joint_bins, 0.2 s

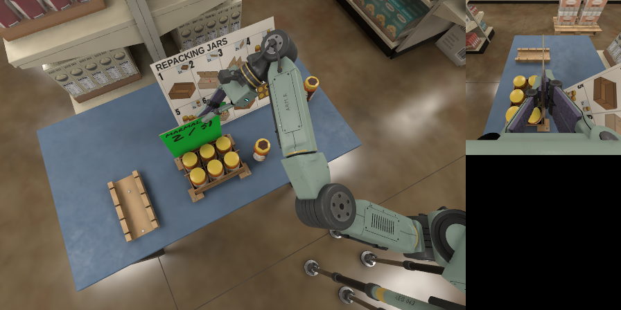R joints -35 115 85 71 124 110 -90, 881 140 258, 32 75 -58, 92 -39 0, 2. Torso joints 592. Base. Camera 624 330 823, 21 -25 -94, -76 -65 0

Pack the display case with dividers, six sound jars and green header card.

127 127 127 136 127 132 122 0 128 128 128 128
